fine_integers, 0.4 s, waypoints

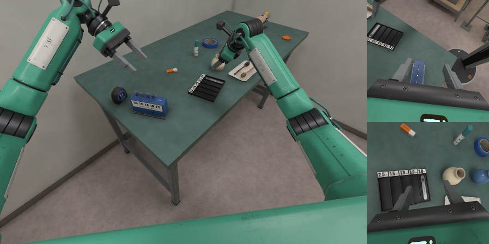R 814 -256 147, 56 23 -79, 75 -54 38, 70. L 636 83 257, -28 -65 -71, -92 39 1, 71. Camera 133 -9 544, 63 -7 -77, -12 -99 0
81410,-25560,14678,24964,14602,9755,6970,63553,8266,25709,13427,-20209,5508,7068

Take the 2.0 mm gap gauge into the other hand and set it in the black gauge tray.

81019,-25823,15742,24988,14641,9733,6969,63552,8269,25702,13427,-20210,5507,7068
